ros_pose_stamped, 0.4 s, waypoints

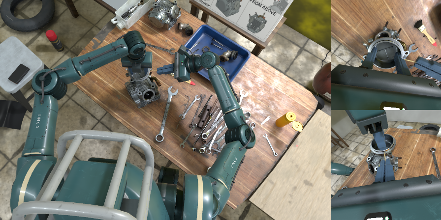R 546 -55 166, -8 88 -48, 100 9 1, 1. L 536 32 160, 0 1 -100, 9 -100 -1, 47. Base. Camera 76 -118 1098, 31 2 -95, 12 -99 2
right_pose: {position: {x: 0.5465, y: -0.0550, z: 0.1659}, orientation: {x: -0.578, y: -0.636, z: -0.347, w: 0.375}}
right_gripper: {position: 0.0014}
left_pose: {position: {x: 0.5364, y: 0.0318, z: 0.1596}, orientation: {x: -0.999, y: -0.047, z: -0.001, w: 0.007}}
left_gripper: {position: 0.0465}
base: {forward: 0.0000, left: 0.0000, turn_left: 0.000}

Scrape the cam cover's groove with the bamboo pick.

right_pose: {position: {x: 0.5470, y: -0.0541, z: 0.1661}, orientation: {x: -0.579, y: -0.634, z: -0.349, w: 0.375}}
right_gripper: {position: 0.0001}
left_pose: {position: {x: 0.5328, y: 0.0287, z: 0.1607}, orientation: {x: -0.933, y: 0.361, z: 0.002, w: 0.004}}
left_gripper: {position: 0.0495}
